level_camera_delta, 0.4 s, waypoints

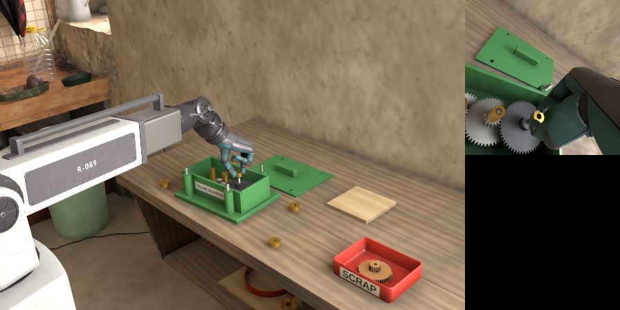R -30 642 1275, 0 100 1, 89 0 45, 0, tips 16 34 122, 16 60 122, 7 33 70, -8 29 64, -17 31 56. Base. Camera 743, -3 42 91, 100 7 0

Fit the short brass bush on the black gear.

R500508500501500500500t502515494i502486496m500500500r500500499l501500501 B500500500
